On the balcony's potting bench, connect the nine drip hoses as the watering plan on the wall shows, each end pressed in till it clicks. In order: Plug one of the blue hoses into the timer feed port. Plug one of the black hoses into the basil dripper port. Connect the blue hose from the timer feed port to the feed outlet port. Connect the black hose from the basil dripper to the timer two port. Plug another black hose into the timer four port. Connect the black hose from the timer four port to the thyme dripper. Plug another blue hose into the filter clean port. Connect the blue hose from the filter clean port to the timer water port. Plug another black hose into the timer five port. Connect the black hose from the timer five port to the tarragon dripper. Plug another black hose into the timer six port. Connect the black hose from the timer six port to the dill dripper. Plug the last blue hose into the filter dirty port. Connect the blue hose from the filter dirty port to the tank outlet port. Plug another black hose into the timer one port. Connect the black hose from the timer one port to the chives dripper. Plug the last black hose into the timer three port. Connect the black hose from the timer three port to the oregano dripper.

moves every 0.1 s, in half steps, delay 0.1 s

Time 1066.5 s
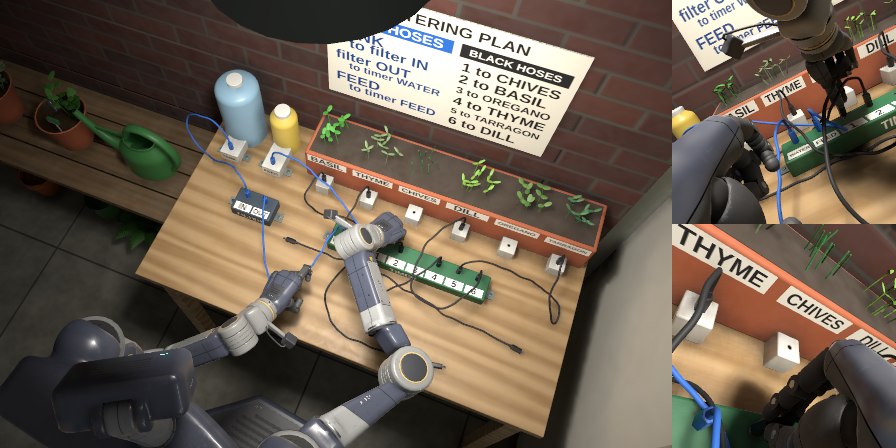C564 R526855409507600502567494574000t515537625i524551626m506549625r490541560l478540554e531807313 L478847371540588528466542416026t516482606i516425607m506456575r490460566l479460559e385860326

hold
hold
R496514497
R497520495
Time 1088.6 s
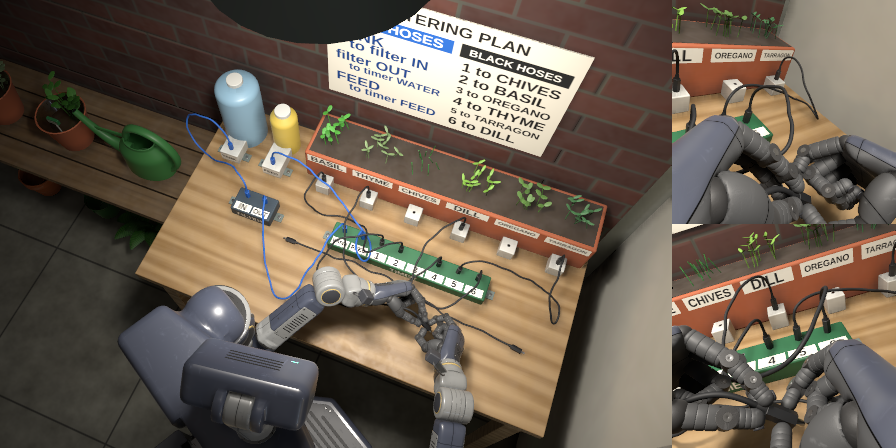C564 R548848349447563557573500568005t517532606i518558607m506545563r490542556l478542551e544848231 L544842351559556442428504430000t515461625i524447626m506449625r490459559l478459553e439861332

Rt499487501i498515500m500500506r500497503l501497503 Lt501495498r499500500l500500501
Rm500500506r500499506l500499503 Lr500501501
Rt500494500m500500506r500500504l501498503
Rm500499505r500500503l500499505
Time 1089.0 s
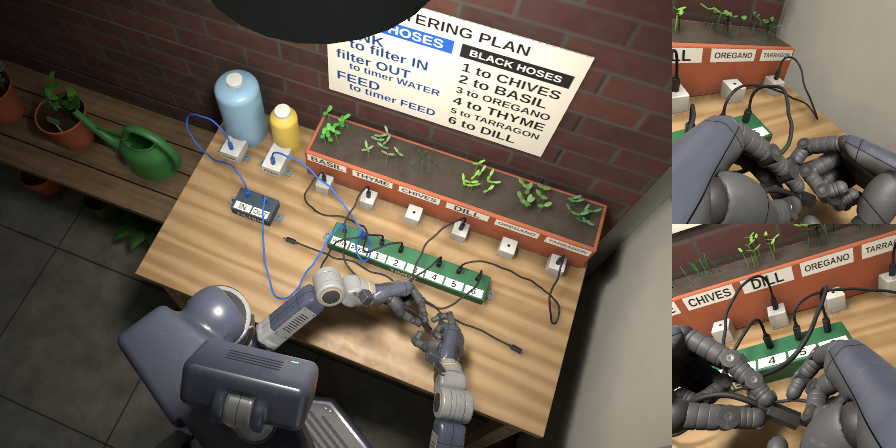C564 R548849350447563557573500568024t516520607i517573607m506544568r490540560l478540554e544848231 L544842351559556442428504430000t514460624i524447626m506449625r490458560l478459554e439861332

Ri500501500m500499504r500500502
Rr500500502l500501503
R501498496m500500502r500500502l501500502 L498498500
R503496492r500500502l501500501e505496493 L498496500
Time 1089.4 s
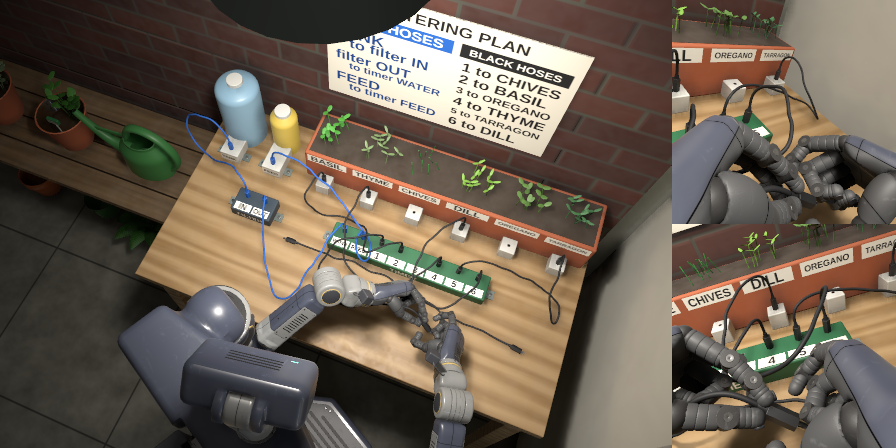C564 R548849350447563557573500568026t517519607i516575607m506543573r490540563l478539559e544848231 L544842351559556442428504430000t514460624i524447626m506449625r490459560l478459554e439861332

R508492489r500500502e508494489 L498492502
R510490485e506494487 L495490503500498500500
R513488484e504494486 L488482510499492504500
R515486484e506492487 L476466523498482510500
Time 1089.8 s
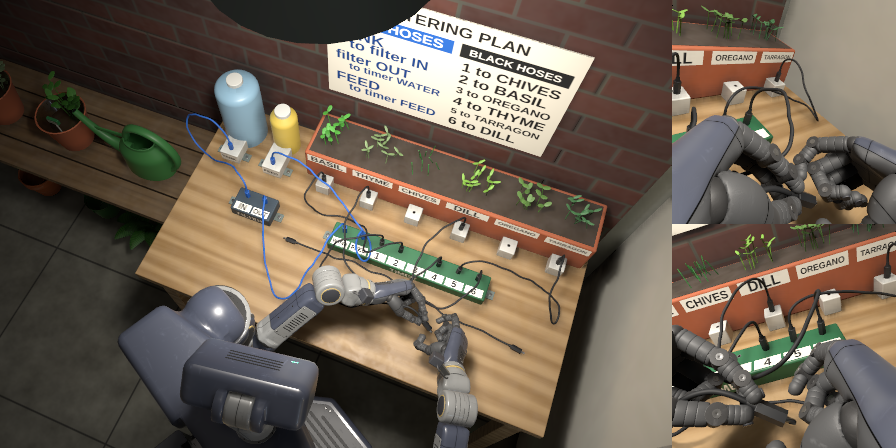C564 R550847347447563557574500568026t517519606i516575607m506543575r490540566l479539560e545847229 L544841352560556443429504430000t514460624i524447626m506449625r490459560l478459554e439861333

R514482486502500498500e510490489 L468454536498474514500
R513478494e513490494 L465448545498470516500
R512474502504502499500e516490502 L470450550498468516500
R507474509505502497500 L478458553497466518500
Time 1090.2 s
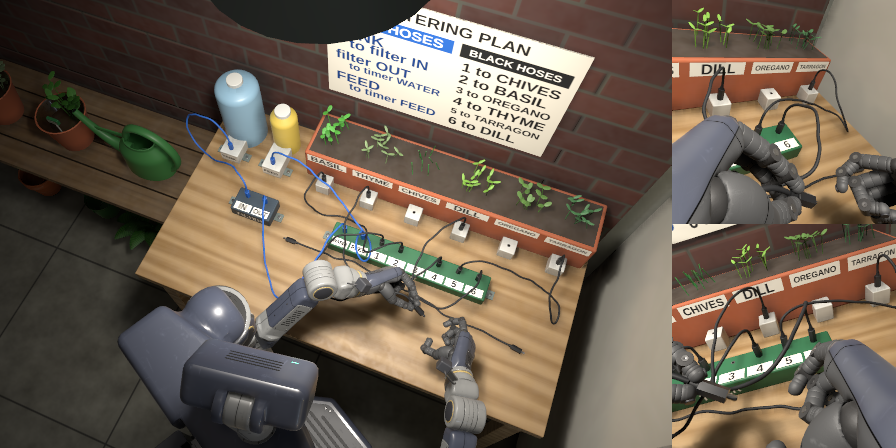C564 R554843345448563558574499568026t517519606i516575607m506543575r490540566l479539560e548845227 L537830361564562455445495416000t514460624i524447626m506449625r490459560l478459554e446859344

R502474514505500495500 L486468554497466518500i499504499m500502500
R501476518505500495500 L493474558499468518500
R503480523507502495500 L499484561497468518500
R502484527507502495500 L505490561497466518500e542466557
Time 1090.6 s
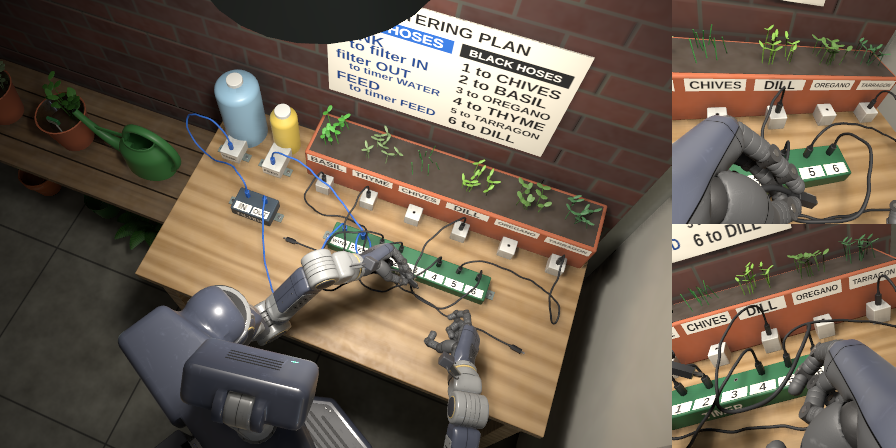C564 R555838348450563560574494567026t517519606i516575607m506543575r490540566l479539560e551843229 L535825373565569468467489406000t514461624i524447626m506450625r490459560l478459554e455855356

R502488529507502493500 L511494562499466518500
R504490529507502493500 L512496567499466518500
R502494529507502493500 L512496565498468516500
R504496529509502493500 L512496565498468516500
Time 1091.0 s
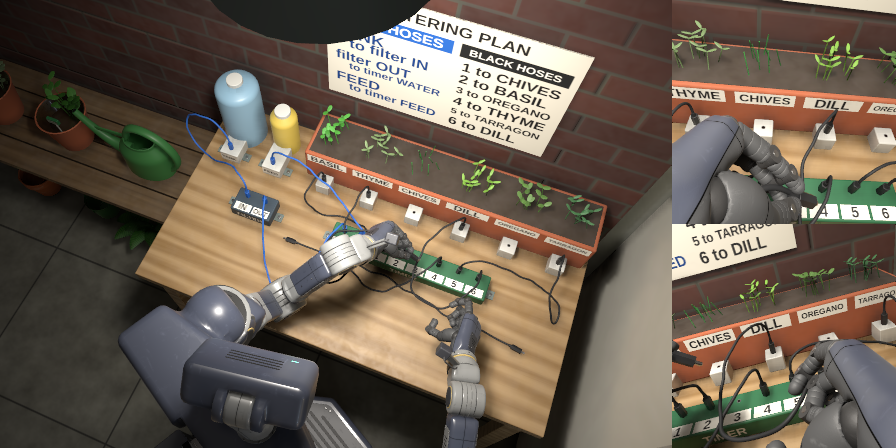C564 R556835355454562564574487566026t517519606i516575607m506543575r490540566l479539560e553843234 L537824388561577484494484401000t514461624i524447626m506450625r490459560l478459554e464847367

R504498529509502493500 L510496564497466518500
R502498529507502493500 L510494564497466518500
R502500529507502493500 L513496561500466516500
R504502529509502493500 L513500561500466516500e541464510
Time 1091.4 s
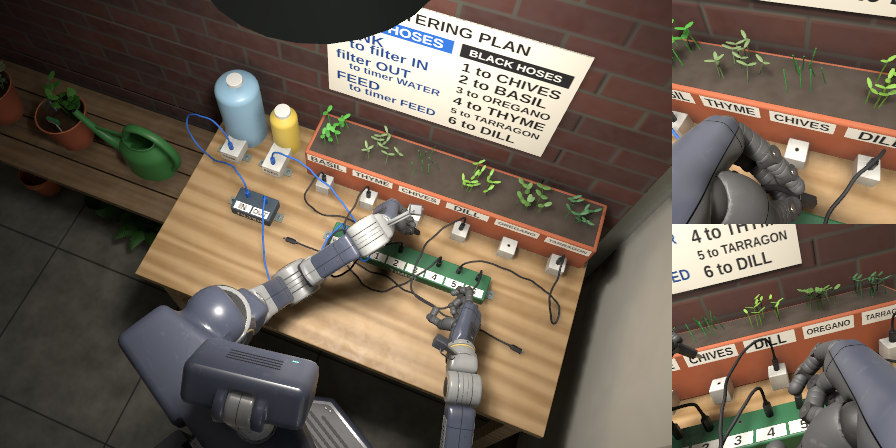C564 R557835362458560568574480564026t517519606i516575607m506543575r490540566l479539560e553844239 L539823403553584496521482404000t514461624i524447626m506450625r490459560l478459554e472839374

R504502529509502493500 L514506555498468516500e548470493
R502502529509502493500 L515512549498470516500e542472492
R504502529507502493500 L514520543500470516500
R504502529507502493500 L514524541500470516500
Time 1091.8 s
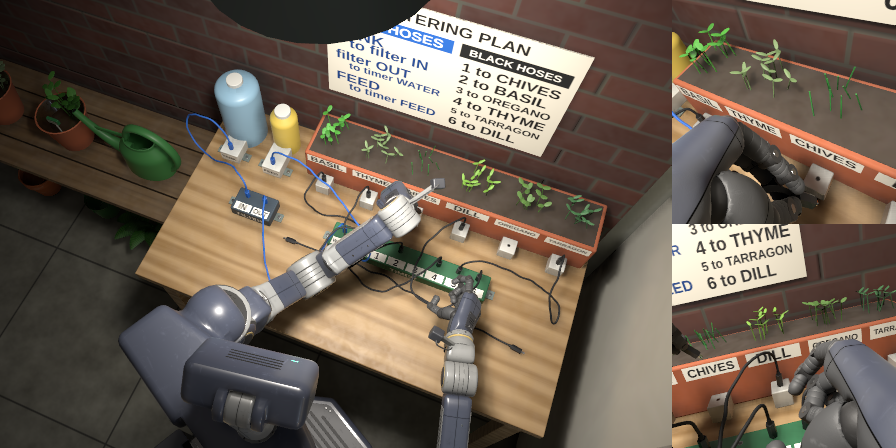C564 R558835369461557572574472562026t517519606i516575607m506543575r490540566l479539560e552845243 L542825416542591506546485413000t514461624i524447626m506450625r490459560l478459554e482831375

R502504529509502493500 L515526537498472514500
R502504529509502493500 L513530532498472514500
R502502527507502495500 L514534528500472514500
R503502523507502495500 L514538526500472514500
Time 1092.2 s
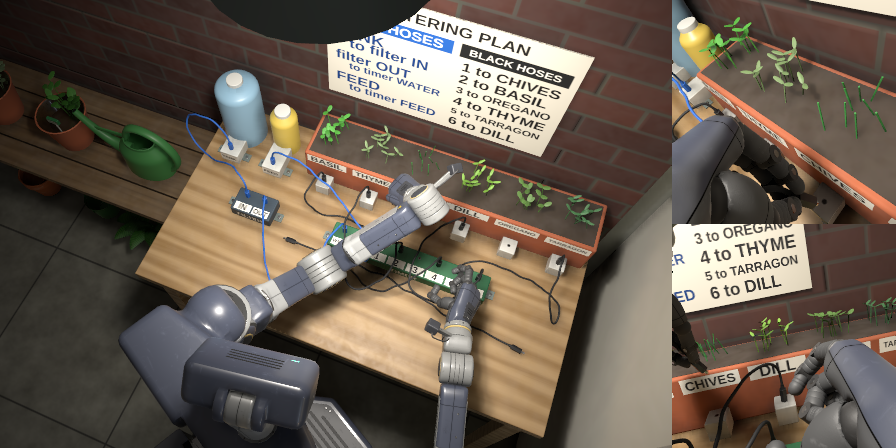C564 R559836377466554577573464558026t517519606i516575607m506543575r490540566l479539560e551847249 L545833426527595513568491428000t514461624i524447626m506450625r490459560l478459554e490822375

R503502521505502495500 L511544524498478510500
R502502516505502495500 L506554515499484508500
R500500514 L501556508
R500500510504500499500 L500550502500498500500
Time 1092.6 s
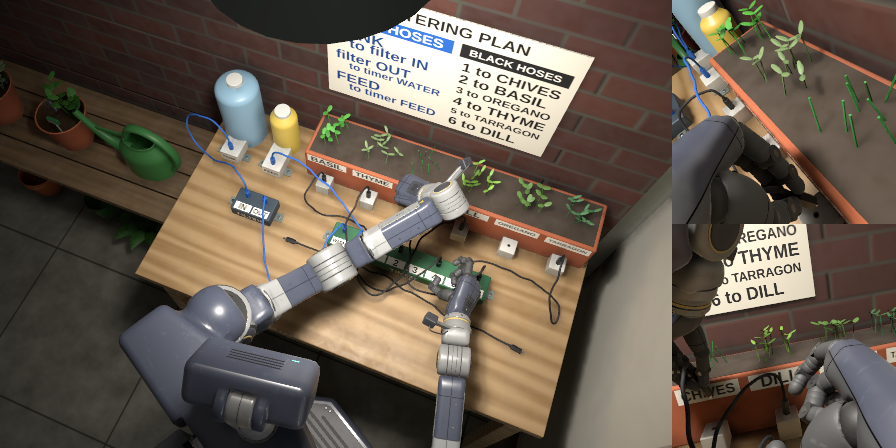C564 R560837381468553579572460556026t517519606i516575607m506543575r490540566l479539560e551847252 L547842431517597516579496438000t514461624i524447626m506450625r490459560l478459554e493818374

R499498506502500498500 L498536500
R498500502 L496516497
hold
hold
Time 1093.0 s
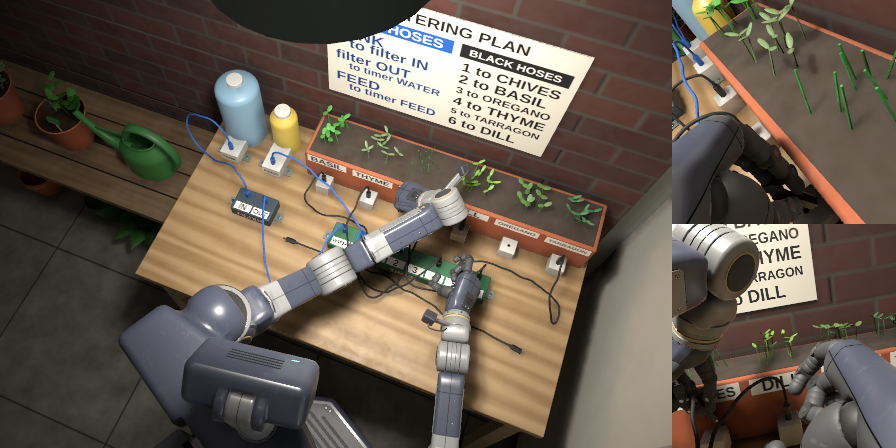C564 R561837383469552579572458556026t517519606i516575607m506543575r490540566l479539560e551847253 L548850431517597516579496439000t514461624i524447626m506450625r490459560l478459554e493821373

hold
hold
Rl500501500
hold
R488498500
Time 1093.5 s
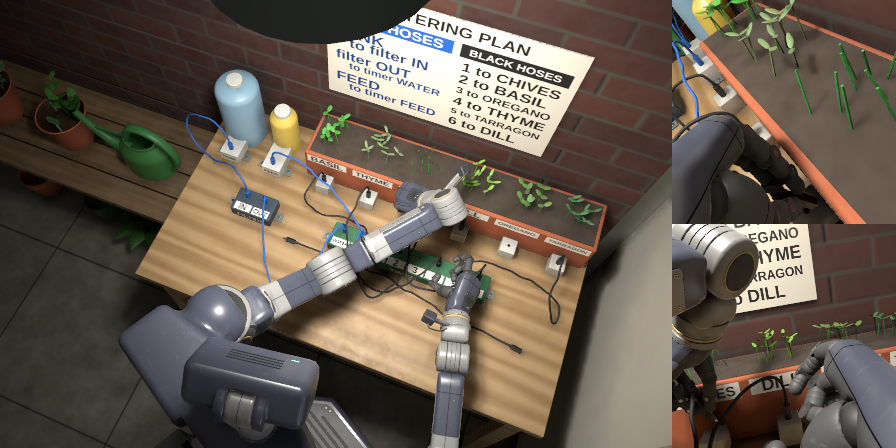C564 R561837383469552579572458556026t517519606i516575607m506543575r490540566l479539560e551847253 L548850431517597516579496439000t514461624i524447626m506450625r490459560l478459554e493821373

R473498502
R465500503
R467498503
R477498503l500499500
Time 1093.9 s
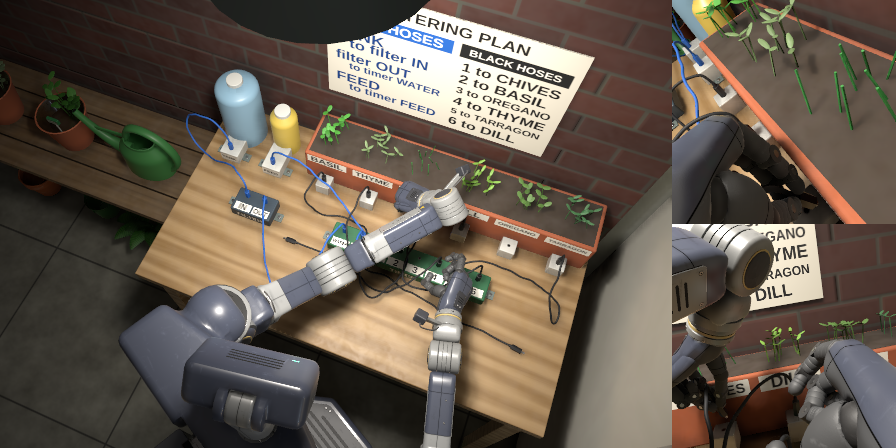C564 R555837383469552579572458556026t517519606i516575607m506543575r490540566l479540560e547849254 L548850431517597516579496439000t514461624i524447626m506450625r490459560l478459554e493821373

hold
R496500497
hold
L498498498
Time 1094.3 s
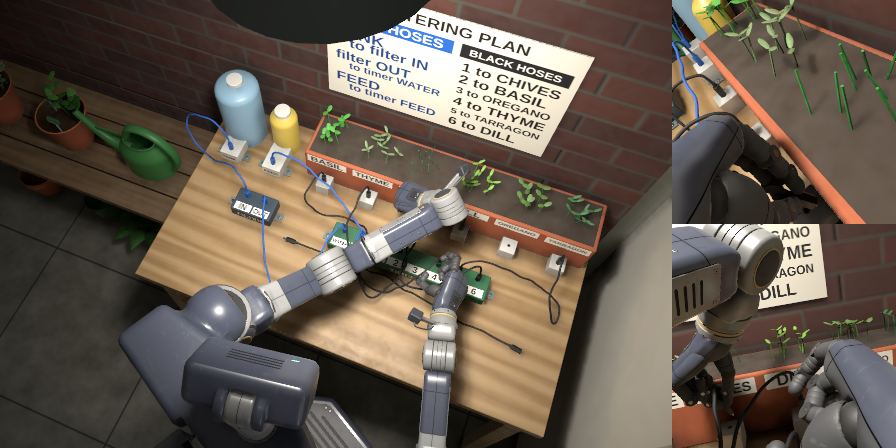C564 R553837383469552579572458556026t517519606i516575607m506543575r490540566l478539560e545851255 L548850431517597516579496439000t514461624i524447626m506450625r490459560l478459554e493821373

hold
R498498500
L495500495499500504500
L493504493497500508500
L493504491495500509500
L491504491495500509500
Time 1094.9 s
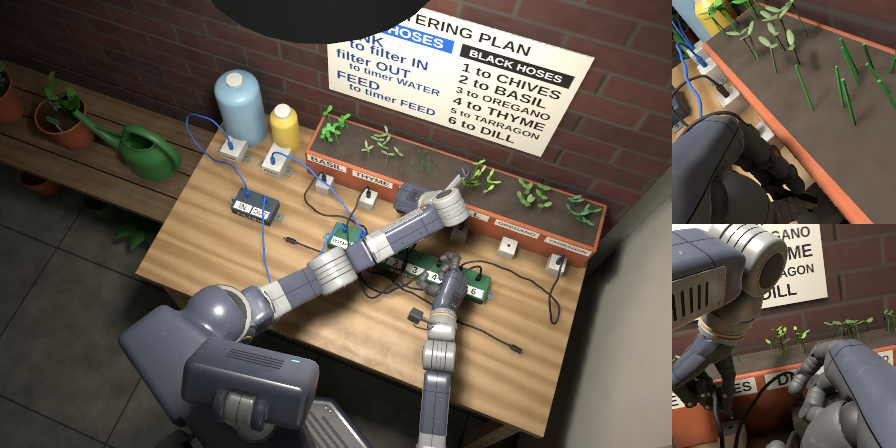C564 R553837383469552579572458556026t517519606i516575607m506543575r490540566l478539560e545851255 L547851430513598514579498439000t514461624i524447626m506450625r490459560l478459554e493820373

L491504491495500509500
L493502493495500507500
L495500495
hold
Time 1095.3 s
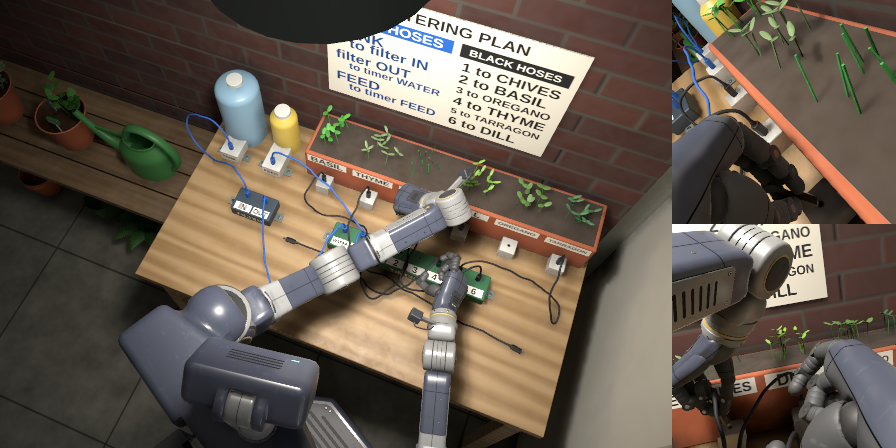C564 R553837383469552579572458556026t517519606i516575607m506543575r490540566l478539560e545851255 L545852429507599510579500439000t514461624i524447626m506450625r490459560l478459554e495818373

hold
hold
L500502500
L500504500
L500506500
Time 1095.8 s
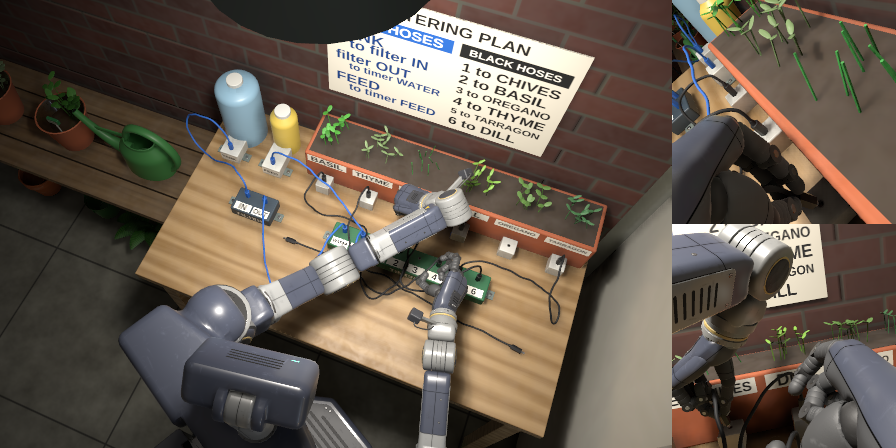C564 R553837383469552579572458556026t517519606i516575607m506543575r490540566l478539560e545851255 L545853429507599510579500439000t514461624i524447626m506450625r490459560l478459554e495818372

L500508500
L500506500
hold
hold
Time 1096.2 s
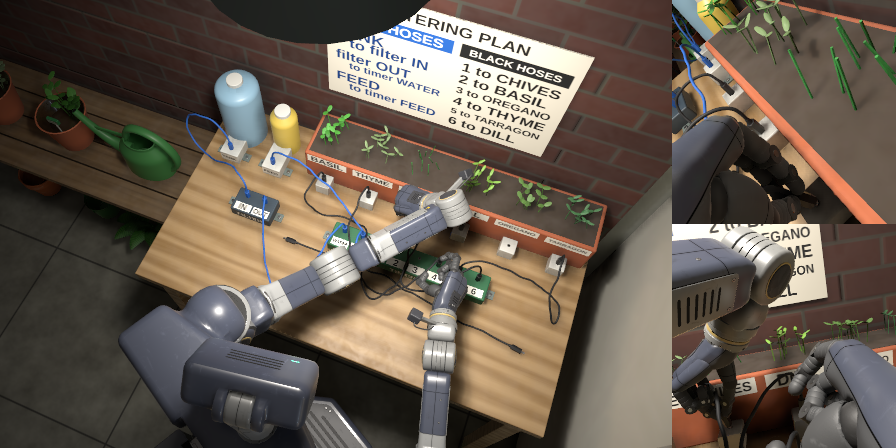C564 R553837383469552579572458556026t517519606i516575607m506543575r490540566l478539560e545851255 L546854429508599510579500439000t514460624i524448626m506451625r490459560l478459554e495818372

L500502500
L504502503
L504504503
L504504503
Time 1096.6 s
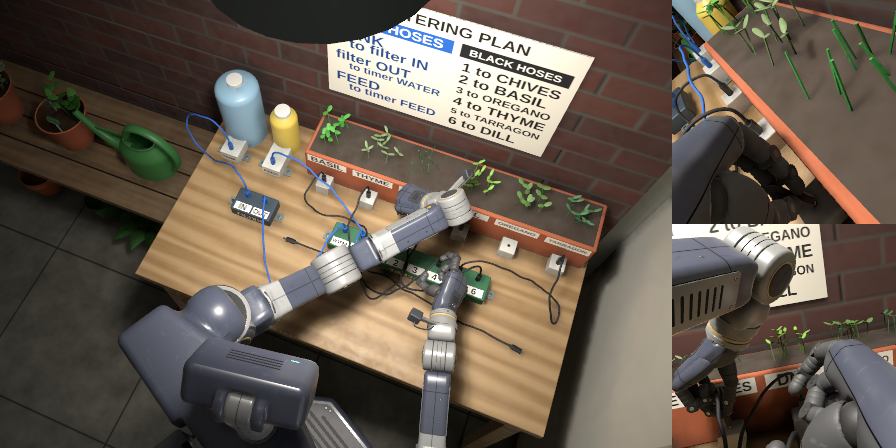C564 R553837383469552579572458556026t517519606i516575607m506543575r490540566l478539560e545851255 L547854430507599510579500439000t514459624i524448626m506452624r490459560l478459554e496817372

L504504503
L502506502
L502508502
L502508502
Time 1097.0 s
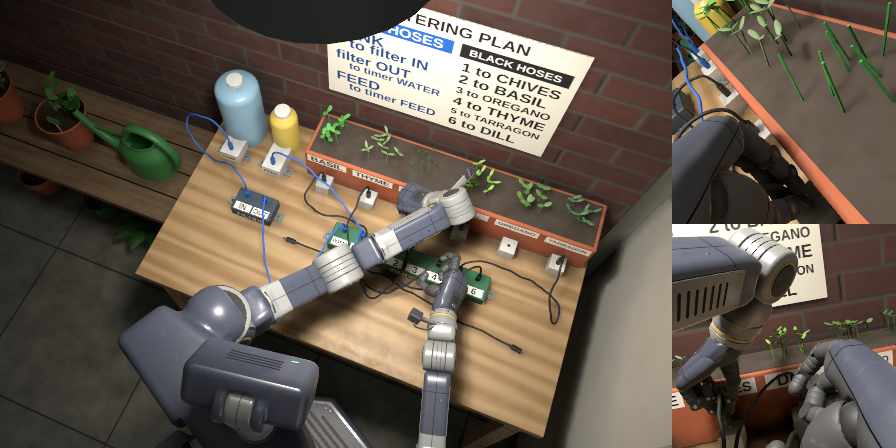C564 R553837383469552579572458556026t517519606i516575607m506543575r490540566l478539560e545851255 L548854430507599510579500439000t515459624i524448626m505452624r490459560l478459554e497815372

hold
hold
hold
L498514498
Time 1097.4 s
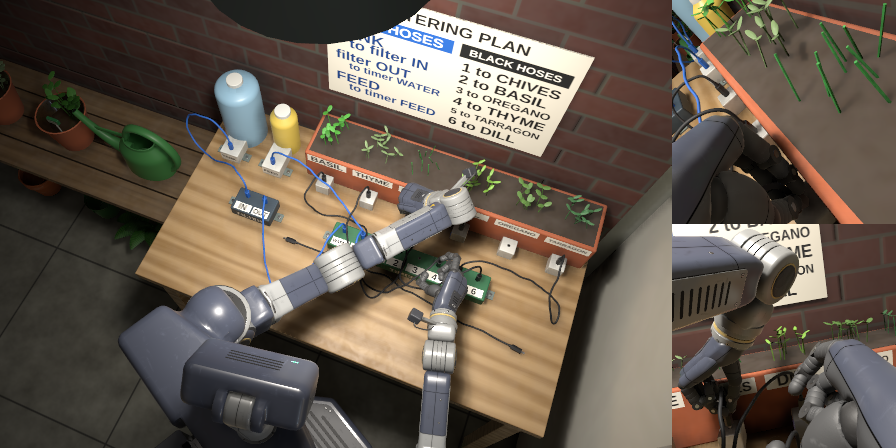C564 R553837383469552579572458556026t517519606i516575607m506543575r490540566l478539560e545851255 L548854431508599510579500439000t515460624i524448626m505453623r490459560l478459554e497814372

L498518498m501497501
L498518498
hold
hold
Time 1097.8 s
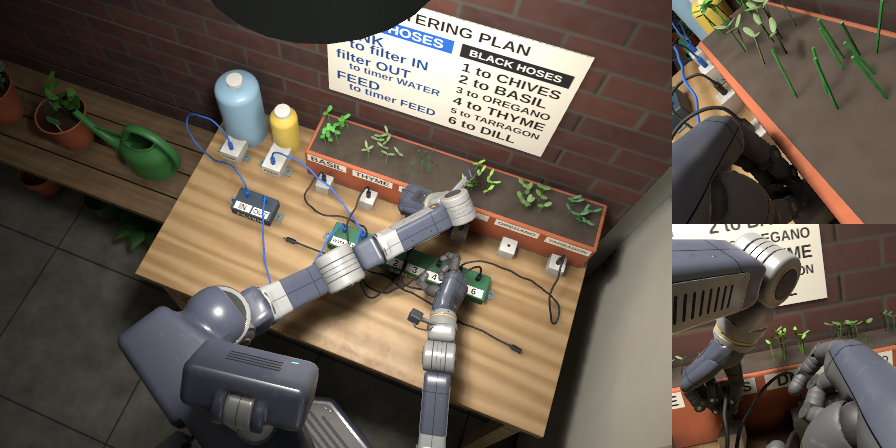C564 R553837383469552580572458556026t517519606i516575607m506543575r490540566l478539560e545851255 L549855431508599511579500439000t516460624i524448625m506454622r490459560l478459554e498814372

hold
hold
hold
L492518499
L490520500
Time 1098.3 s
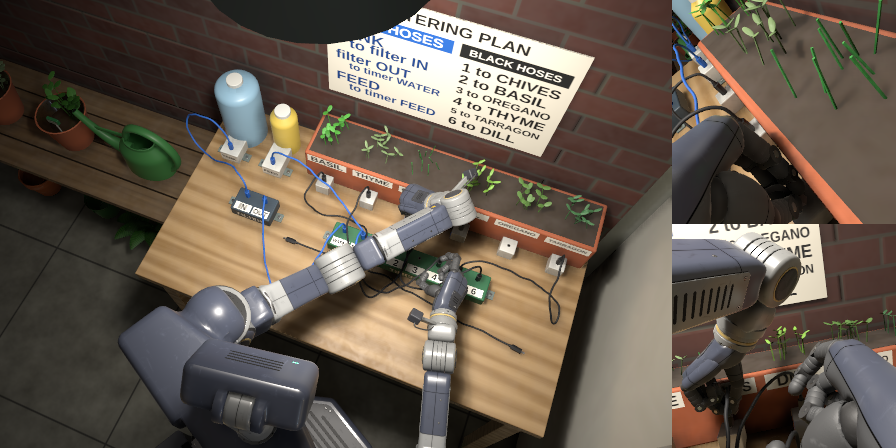C564 R553837383469552579572458556026t517519606i516575607m506543575r490540566l478539560e545851255 L549855431508599511579500439000t516460624i524448625m506454622r490459560l478459554e498814372

hold
hold
L494520499
hold
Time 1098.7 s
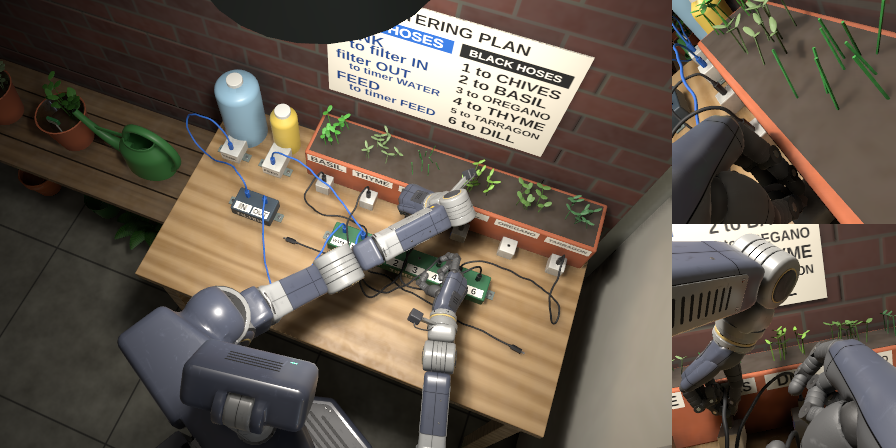C564 R553837383469552580572458556026t517519606i516575607m506543575r490540566l478539560e545850255 L549855431508599511579500439000t516460624i524449625m506454621r490459560l478459554e497814372

L494522499
L492530499
L490536498
L490536500
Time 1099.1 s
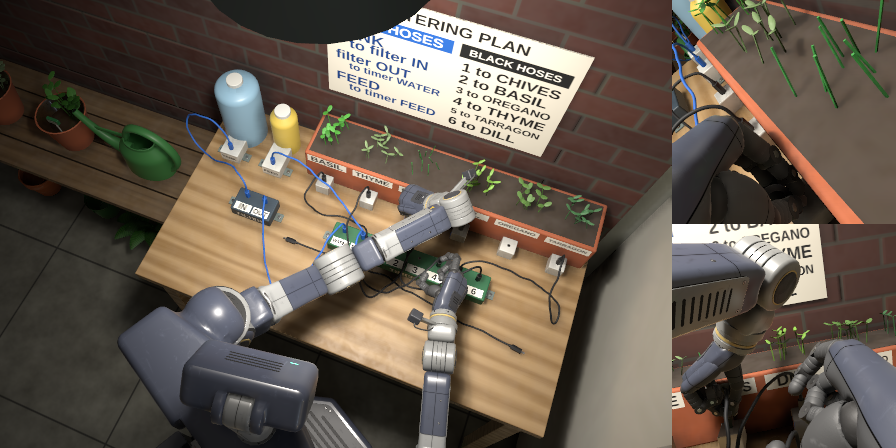C564 R553837383469552580572458556026t517519606i516575607m506543575r490540566l478539560e545850255 L548856431508599511579500439000t516460624i524449625m506455621r490459560l478459554e497814372

hold
hold
hold
hold
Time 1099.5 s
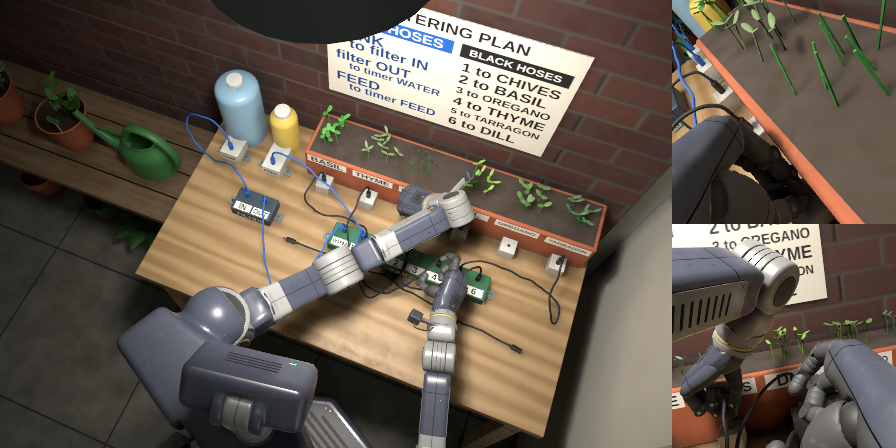C564 R553837383469552580572458556026t517519606i516575607m506543575r490540566l478539560e545850255 L548856431508599512579500439000t516460624i524449625m506455621r490459560l478459554e497815372

L494518499
L496506497
L498498500
L498492500
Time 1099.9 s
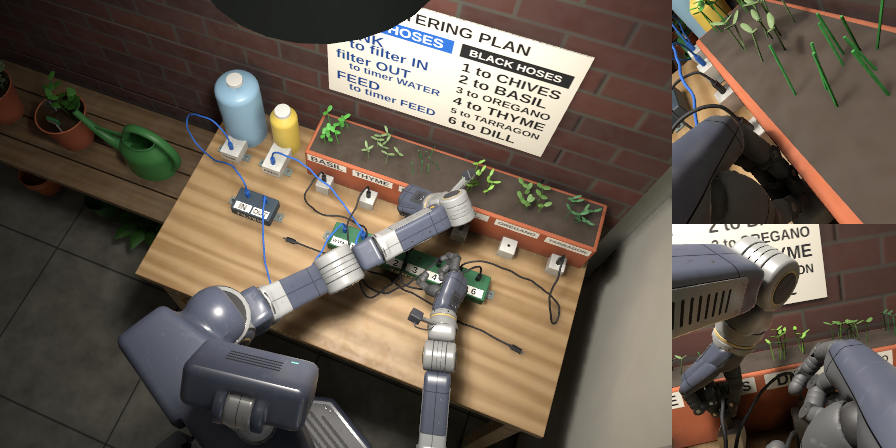C564 R554837383469552579572458556026t517519606i516575607m506543575r490540566l478539560e545851255 L548856431508599510579500439000t516459624i524448625m506454622r490459560l478459554e497815372

L496490497
hold
hold
hold
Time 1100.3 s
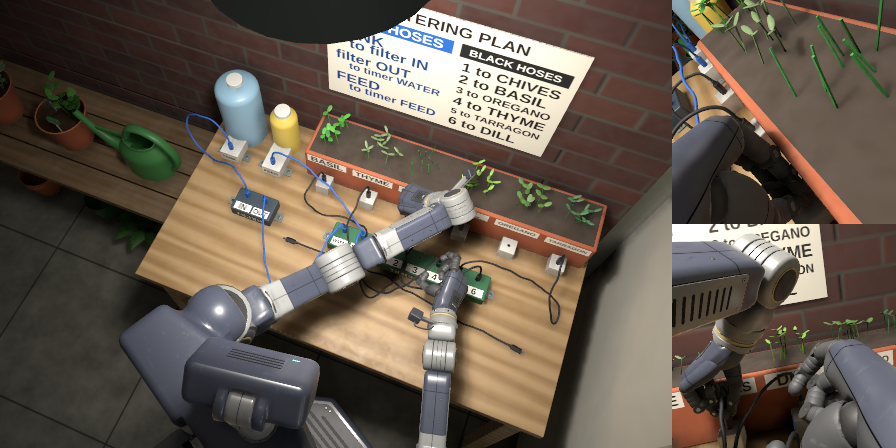C564 R553837384469552579572458556026t517519606i516575607m506543575r490540566l478539560e545851255 L548855431507599510579500439000t515458624i524448626m506452623r490459560l478459554e497814372

Rt500505500i500495500 L498498500t500499499i499502499m500497501r500500501l501501501
Lt500505501i500495500m500491502r500500502l500500502
L498498498t500512501i501488500m501483502r500502503l500500502
Lt500514501i501486500m500482502r500502503l500500502
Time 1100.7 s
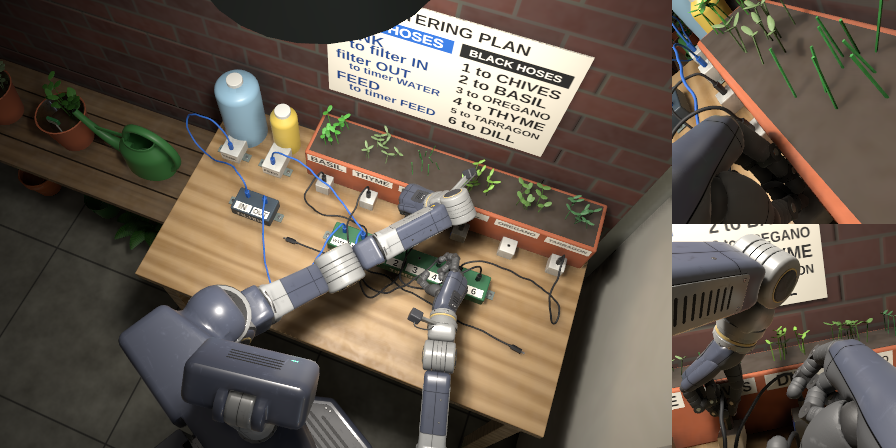C564 R553837383469552579572458556020t517523606i517571608m506543575r490540566l478539560e545851255 L549855431507599510579500439000t515461624i524445626m506449623r490459562l478460556e497814372

Rt500498500i500498500m500500499r500500499l500500499 Li499489500m500485502r500501503
R498498500t500499500i500499500r500501500l501500500 L496498499l500500502
R498486500i500499500 L496478497i499496500m500499500
R498476500t500502499i500498499m500500498r500500498l500501498e516492504 L495454495r500499501l500500501
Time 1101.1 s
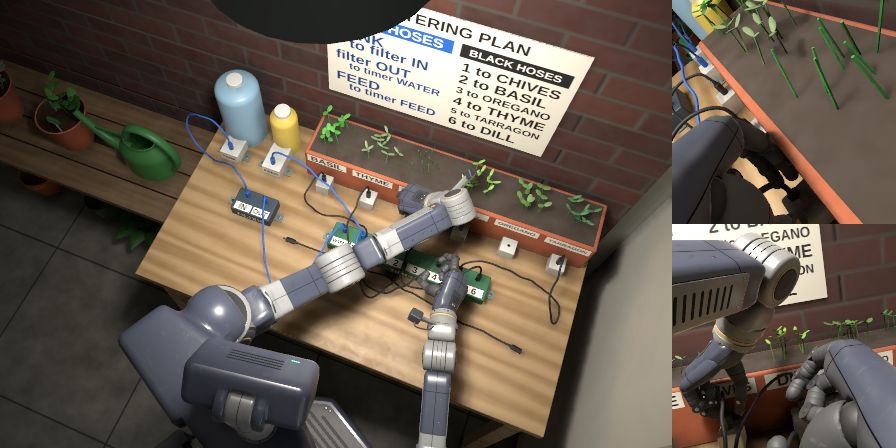C564 R553837383469552579572458556019t517522607i517569607m506543574r490540566l479539559e545851255 L548854431507599510580500439026t515473624i523433626m506431625r490461565l478460558e497814372

R498482498t500501500i500501500m500500501r500500501l500501500e514492504 L492436485l501501501
R498494498m500500501r500500501l500500501e506496501 L488432474i500501500l501501501
Re502498500 L488442474
L487456478e511502483
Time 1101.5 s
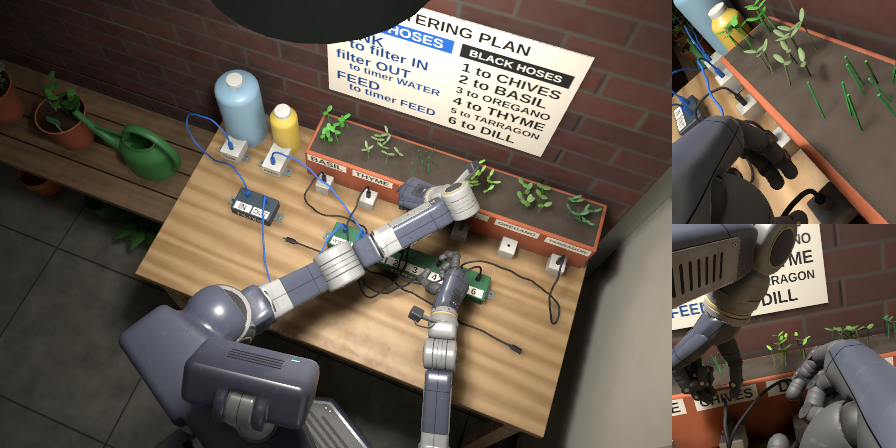C564 R553834383469552579572458556018t516524606i517570607m506543574r490540566l479539560e547850256 L547841427508599510579500439026t515473624i523432625m506433625r491460566l479461559e497813373

L492476487e515502478
hold
hold
hold
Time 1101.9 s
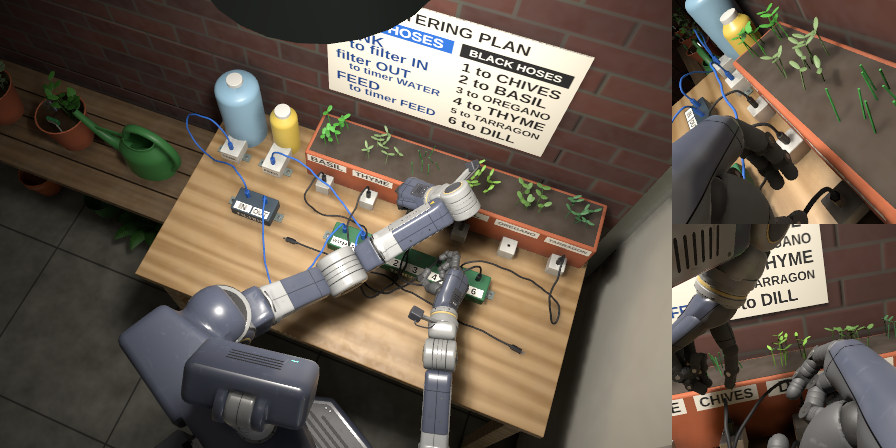C564 R553834383469552579572458556018t516524606i517570607m506543574r490541566l479539560e547849256 L546837425507599510579500439026t515473624i523433625m506433625r491460566l479461559e499814370

hold
R498484498t501504500i500496500 L495490495509504497500t500502500i501499500m500499500
R498470498t501505500i500495500 L493480495517506495500e492530489
R501460496 L493476495519508493500t500501500
R505456493498500498500t500499500i500499500 L495474493519510493500
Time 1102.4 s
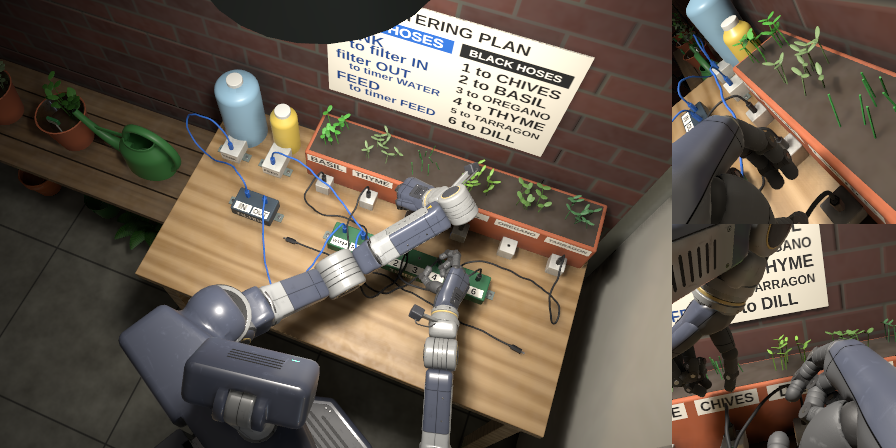C564 R553831383469552579572458556014t517526606i517567608m506543574r490541566l479539560e548849256 L546834425510598516578503437028t515475624i524432625m506432625r491460566l479461559e498818369

R512462488492496497500t500500499i500498499m500500498r500500498l500500498 L493474493519510493500
R521470483488494496500t500499500i500499500m499500500r500499500l500500499 L493476495519510493500
R527482480487494494500t500501499i500497499m500500499r500500499l500500499e552458488 L493476495519510493500
R526492478487494494500t500502501i500500501m500500501r500500501l500500501e547458483 L493476495519510493500
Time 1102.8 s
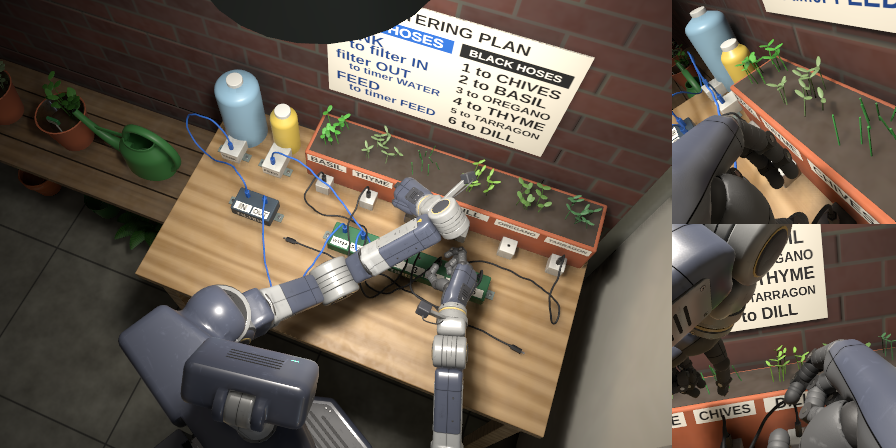C564 R557823381468557576570459559012t517527606i518565607m506543573r490540565l479539559e556843257 L545829424517594530573508432028t515475624i524432625m506432625r491460566l479461559e494824368

R528496478487494494500t500502500i500498500m501500500r500500499l501500500 L493476495519510493500
R526496478485494494500i500501500m500500501r500500501l500500501 L489476494519510493500
R526496478485494494500i500501500 L477478494517514493500
R525496480487494494500 L464480495514520490500
